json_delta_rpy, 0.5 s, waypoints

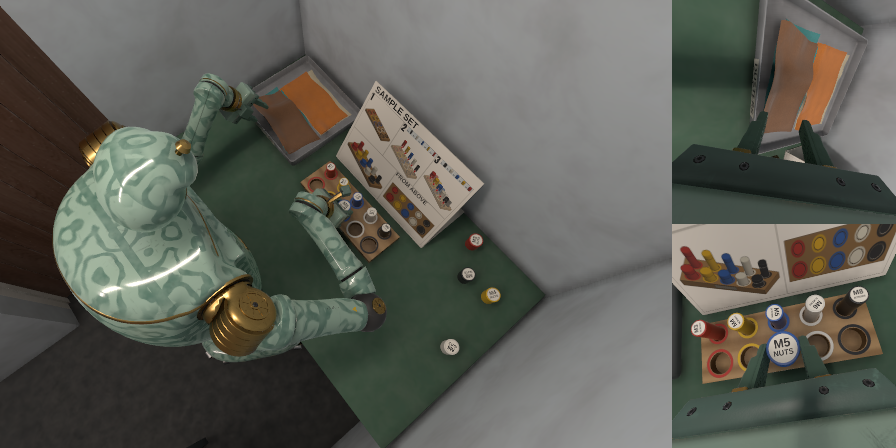R 443 -94 98, 57 -2 -82, -1 -100 1, 41. L 445 313 139, 52 -3 -85, 85 -8 52, 45. Base. Camera 149 -416 1164, 21 26 -94, 76 -66 -1

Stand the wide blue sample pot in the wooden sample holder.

{"right": {"position": {"x": -0.3, "y": 10.1, "z": -24.3}, "rotation": {"roll": 0.2, "pitch": 0.0, "yaw": 0.8}, "grip": 0.34}, "left": {"position": {"x": -0.1, "y": -0.2, "z": 0.1}, "rotation": {"roll": 0.3, "pitch": 0.3, "yaw": 0.0}}, "base": {"forward": -0.1, "left": 0.0, "turn_left": 0.0}}
